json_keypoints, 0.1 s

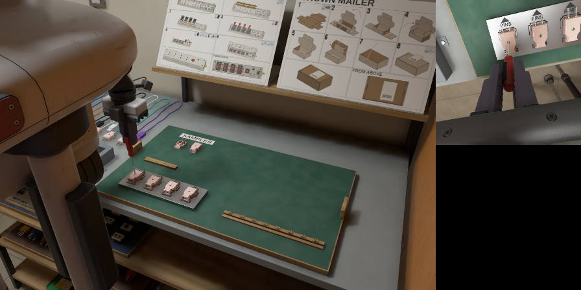R 561 120 966, 0 -1 -100, 2 -100 1, 15. Base. Camera -130 -481 1505, 76 37 -54, 43 -90 0
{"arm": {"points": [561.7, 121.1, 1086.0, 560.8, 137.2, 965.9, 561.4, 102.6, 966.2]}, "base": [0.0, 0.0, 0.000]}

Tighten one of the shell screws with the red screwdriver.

{"arm": {"points": [561.5, 120.1, 1091.0, 559.0, 132.1, 971.0, 563.2, 107.5, 971.1]}, "base": [-0.2, 0.1, 0.000]}
